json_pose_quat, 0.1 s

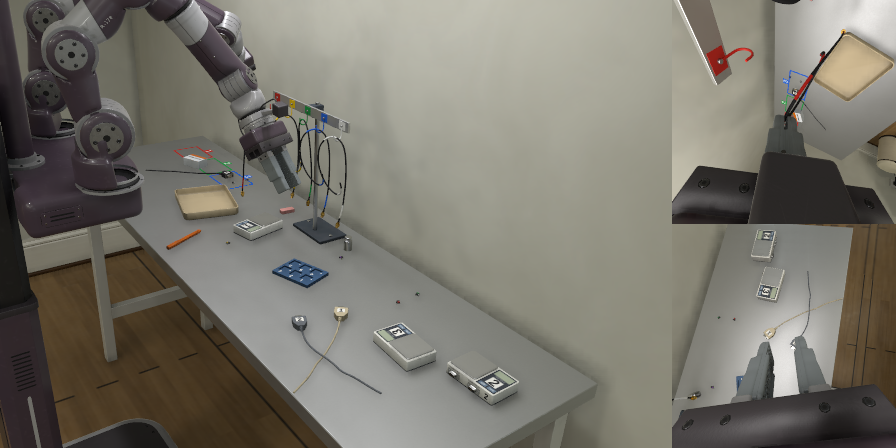R 358 -375 314, 19 -54 -82, -95 -33 0, 27. L 528 131 372, 39 44 -81, -92 11 -38, 2. Base. Camera -318 -1441 819, 54 72 -43, 81 -59 3
{"right": {"position": [0.358, -0.375, 0.314], "rotation": [0.174, 0.777, -0.554, 0.245], "gripper": 0.027}, "left": {"position": [0.528, 0.131, 0.372], "rotation": [0.307, -0.665, 0.680, 0.023], "gripper": 0.002}, "base": [0.000, 0.000, 0.000]}

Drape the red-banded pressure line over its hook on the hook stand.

{"right": {"position": [0.359, -0.375, 0.313], "rotation": [0.174, 0.777, -0.554, 0.244]}, "left": {"position": [0.538, 0.100, 0.372], "rotation": [0.306, -0.685, 0.661, 0.008], "gripper": 0.000}}
